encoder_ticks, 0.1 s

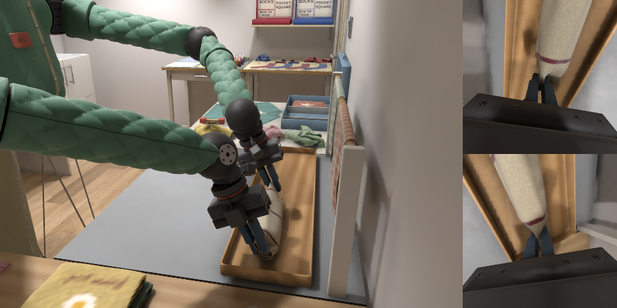R joints 86 60 -109 97 -117 52 -34, 854 -446 43, 41 -4 -91, 90 -9 41, 7. L joints 80 7 -101 77 -122 67 -16, 882 -190 45, 41 -5 -91, -91 9 -41, 8. Torso joints 717. Base. Camera 875 -1063 494, -11 92 -38, 99 12 -1
3025,2726,809,3148,713,2636,1659,7,2958,2129,903,2928,662,2813,1867,8,717,0,0,2048

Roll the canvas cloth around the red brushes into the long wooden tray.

3034,2713,796,3127,737,2635,1643,4,2955,2123,904,2908,672,2807,1851,5,715,0,0,2048
